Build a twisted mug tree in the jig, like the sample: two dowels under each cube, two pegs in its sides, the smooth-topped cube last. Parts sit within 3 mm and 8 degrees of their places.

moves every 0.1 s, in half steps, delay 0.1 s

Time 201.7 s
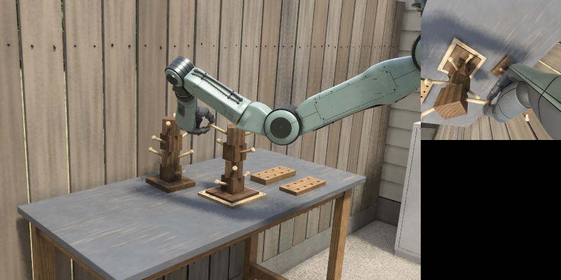C514 R502580618559531575453588501002t520542649i521572650m508554578r487551570e553563548

R506502501498498499500
R509506501499498497500
R509508501
R510508499500500496500
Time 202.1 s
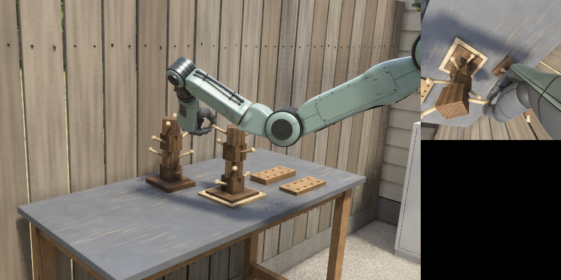C514 R503580618559530575454589500002t520542649i521572650m508554578r487551570e554564548

R510506499500500496500
R507506500500500496500t499505499i501494498m500499501
hold
hold
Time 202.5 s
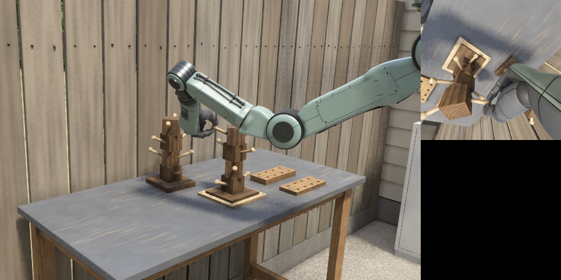C514 R505582618560528575457590500002t519541649i521572650m508553578r487551570e555566548

hold
R500500500i501496499
R500502500t500502499i500498499
Rt500499500i499500500
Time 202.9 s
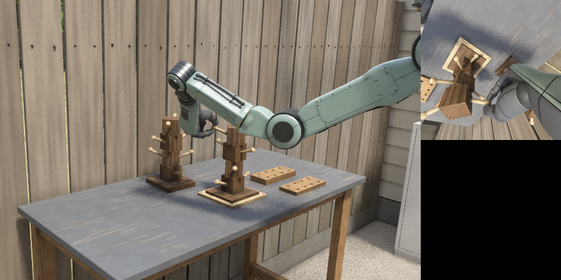C514 R505582618560528575457590500002t519541649i522572650m508553579r487551570e555566548

Ri500501500
Rt500499500i500501500
Rt500499500i500501500
Rt500498500i499502500
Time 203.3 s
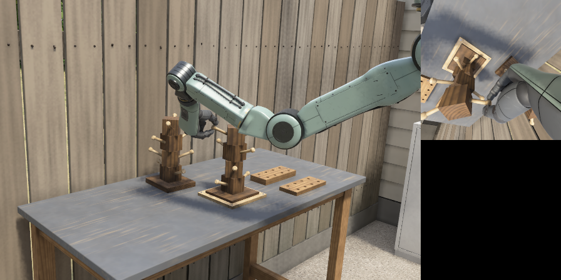C514 R505582618560528575457590500005t519539649i521573650m508553579r487551570e555566548

Rt500494500i499506500m500500502r500499502
Rm500501504r500498505
Ri500503500m500500505r500499506
R498498499t501500500i500499500m500501505r500499506
